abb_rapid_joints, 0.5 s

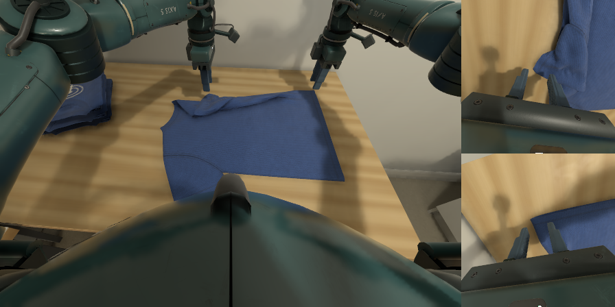R joints 97 24 -107 39 -76 86 -71, 637 -283 45, 1 0 -100, -100 8 -1, 36. L joints 99 3 -109 39 -70 85 -61, 617 75 52, -1 0 -100, -100 8 0, 37. Torso joints 242. Base. Head 0 54. Camera 102 0 380, 58 0 -81, 0 -100 0
T_ROB_R: MoveAbsJ [97.0,23.9,-106.6,39.4,-75.5,85.9,-71.4], vmax, fine, tool0;
T_ROB_R: g_MoveTo 35.9;
T_ROB_L: MoveAbsJ [98.6,3.0,-109.0,39.0,-69.8,85.5,-60.9], vmax, fine, tool0;
T_ROB_L: g_MoveTo 37.1;
Set_torso [242.3];
Set_base [0.0,0.0,0.0];
Set_head [0.1,54.4];

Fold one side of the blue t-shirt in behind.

T_ROB_R: MoveAbsJ [94.6,23.5,-106.6,38.4,-76.0,83.7,-72.4], vmax, fine, tool0;
T_ROB_L: MoveAbsJ [95.3,1.3,-109.5,35.8,-70.8,83.4,-62.2], vmax, fine, tool0;
T_ROB_L: g_MoveTo 34.1;
Set_base [0.2,-0.1,0.0];
